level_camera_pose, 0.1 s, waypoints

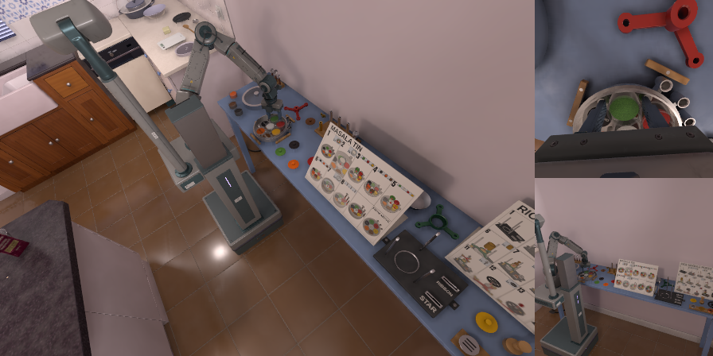R -131 959 1058, 0 100 0, 90 0 -44, 58. Base. Camera 993, -15 82 55, 98 18 0
R467740515500600500590500456058 B500500500

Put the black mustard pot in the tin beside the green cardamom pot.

R467738515500600500590500456058 B501500500
